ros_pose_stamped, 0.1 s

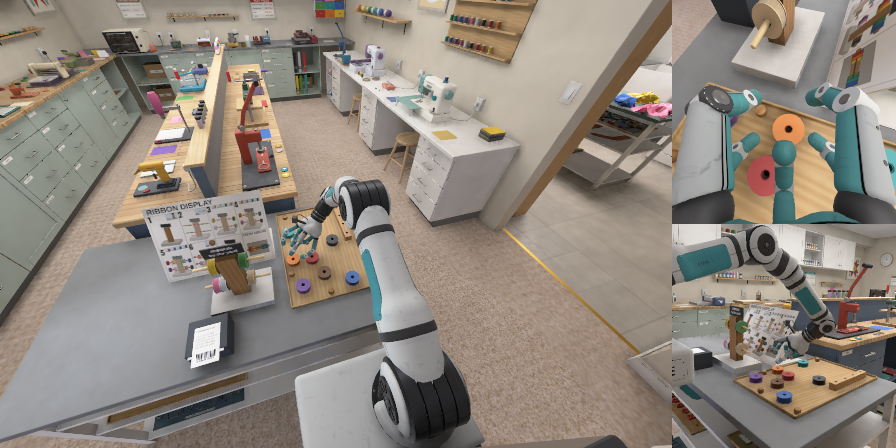R 647 151 85, -28 68 -68, 72 -32 -62, 60, tips 0 -53 147, 50 -17 147, 24 33 147, 13 -17 94, -38 -13 147. Base. Camera 22 164 844, 67 -20 -71, -28 -96 0
pose: {position: {x: 0.6473, y: 0.1509, z: 0.0852}, orientation: {x: -0.811, y: -0.428, z: -0.035, w: 0.398}}
gripper: {position: 0.0604}
thumb: {thumb_x: 0.0000, thumb_y: -0.0530, thumb_z: 0.1469}
index: {index_x: 0.0503, index_y: -0.0166, index_z: 0.1466}
middle: {middle_x: 0.0240, middle_y: 0.0326, middle_z: 0.1468}
ring: {ring_x: 0.0125, ring_y: -0.0170, ring_z: 0.0936}
little: {little_x: -0.0385, little_y: -0.0130, little_z: 0.1465}
base: {forward: 0.0000, left: 0.0000, turn_left: 0.000}

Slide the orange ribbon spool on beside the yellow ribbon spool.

pose: {position: {x: 0.6525, y: 0.1540, z: 0.0826}, orientation: {x: -0.801, y: -0.429, z: -0.054, w: 0.414}}
gripper: {position: 0.0606}
thumb: {thumb_x: 0.0000, thumb_y: -0.0534, thumb_z: 0.1471}
index: {index_x: 0.0506, index_y: -0.0166, index_z: 0.1466}
middle: {middle_x: 0.0235, middle_y: 0.0329, middle_z: 0.1466}
ring: {ring_x: 0.0126, ring_y: -0.0170, ring_z: 0.0933}
little: {little_x: -0.0386, little_y: -0.0130, little_z: 0.1465}
base: {forward: -0.0001, left: 0.0001, turn_left: 0.000}
